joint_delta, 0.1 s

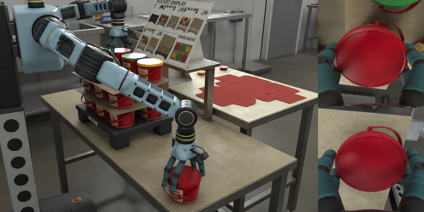R joints 55 77 -85 52 -77 62 -44, 374 -648 70, -1 0 -100, -96 -27 1, 112, tips 18 -66 131, 19 66 131, -19 67 131, -19 -66 131. L joints 93 36 -83 111 96 -97 98, 412 89 317, -1 0 -100, -93 -37 1, 105, tips 18 60 132, 19 -61 132, -19 -61 132, -19 61 132. Torso joints 712. Base. Camera -66 -1444 675, 38 85 -37, 91 -41 -1

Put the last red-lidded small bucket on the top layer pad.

R493494499493504491497500t500500500m500499501r500500500 L499500499500498501500485t498460502i504563495m504564495r504437495 B500500500
